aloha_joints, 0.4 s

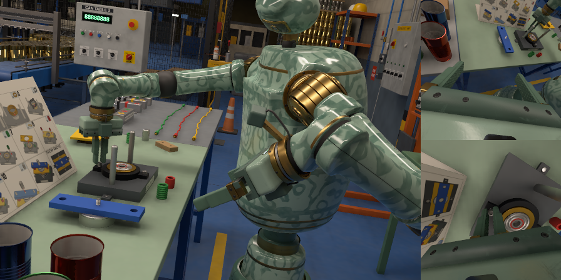R joints 81 20 -78 79 -144 115 84, 540 -98 65, -1 0 -100, -91 -41 1, 11. L joints -39 49 73 119 -95 99 -68, 309 462 215, 59 -55 -59, -60 -79 14, 110. Torso joints 324. Base. Camera 466 1118 470, -19 -95 -25, -98 16 13
[-0.681, 0.857, 1.277, 2.076, -1.665, 1.733, -1.179, 1.00, 1.421, 0.351, -1.358, 1.373, -2.505, 2.003, 1.474, 0.10, 0.324, 0.000, 0.000, 0.000]

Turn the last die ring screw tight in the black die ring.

[-0.680, 0.858, 1.272, 2.073, -1.666, 1.731, -1.179, 1.00, 1.417, 0.344, -1.353, 1.361, -2.511, 2.005, 2.340, 0.08, 0.324, 0.000, 0.000, 0.000]
